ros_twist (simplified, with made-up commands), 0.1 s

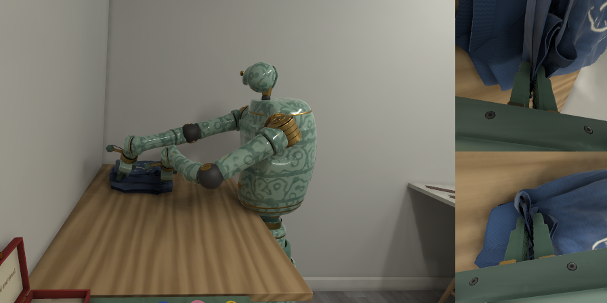R 676 -137 857, 30 -51 -81, -1 -85 53, 8. L 477 -130 859, 5 -72 -69, -1 -69 72, 6. Base. Camera 551 1437 1319, -22 -96 -19, -97 20 11

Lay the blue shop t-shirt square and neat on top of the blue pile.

right_twist: {linear: {x: 0.000, y: -0.001, z: 0.009}, angular: {x: 0.00, y: 0.00, z: 0.00}}
right_gripper: {position: 0.026}
left_twist: {linear: {x: 0.000, y: -0.001, z: 0.010}, angular: {x: 0.00, y: 0.00, z: 0.00}}
left_gripper: {position: 0.016}
cmd_vel: {linear: {x: 0.000, y: 0.000}, angular: {z: 0.00}}
